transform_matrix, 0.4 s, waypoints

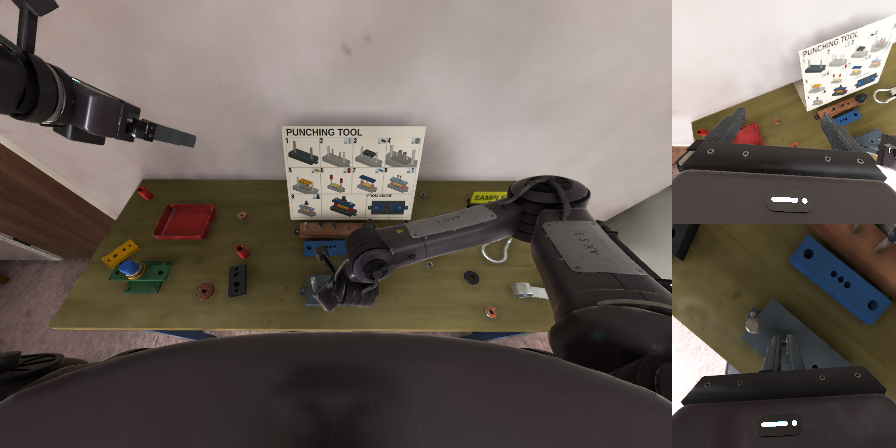R 311 23 51, 28 28 -92, 70 -71 0, 8. L 466 300 424, 64 -21 -74, -43 -89 -13, 110. Base. Head 0 57. Camera 124 2 651, 54 0 -84, 0 -100 0
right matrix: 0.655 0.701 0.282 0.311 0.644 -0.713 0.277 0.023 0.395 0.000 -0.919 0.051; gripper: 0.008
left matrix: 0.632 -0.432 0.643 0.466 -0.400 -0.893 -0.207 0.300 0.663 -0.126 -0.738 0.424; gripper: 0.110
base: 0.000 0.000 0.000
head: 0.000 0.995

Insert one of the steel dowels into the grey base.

right matrix: 0.657 0.702 0.276 0.311 0.649 -0.713 0.267 0.023 0.384 0.004 -0.923 0.050; gripper: 0.023
left matrix: 0.631 -0.432 0.644 0.465 -0.401 -0.893 -0.206 0.300 0.664 -0.128 -0.737 0.425
head: 0.002 0.992
